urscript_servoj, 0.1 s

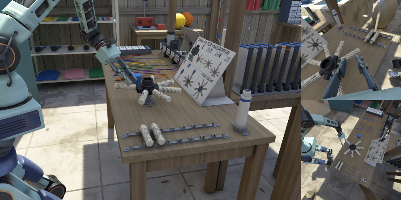R joints -7 45 29 104 107 -75 147, 538 43 151, 27 -69 -67, -94 -35 -2, 34. Torso joints 343. Base. Camera -93 -804 534, 61 68 -42, 75 -66 2
servoj([-0.1174, 0.7882, 0.5014, 1.8065, 1.8758, -1.3056, 2.5710])
rq_move(191)
set_torso([0.343])
set_base([0.000, 0.000, 0.0000])

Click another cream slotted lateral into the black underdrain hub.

servoj([-0.0630, 0.7964, 0.4943, 1.7993, 1.9312, -1.3487, 2.6246])
set_torso([0.344])
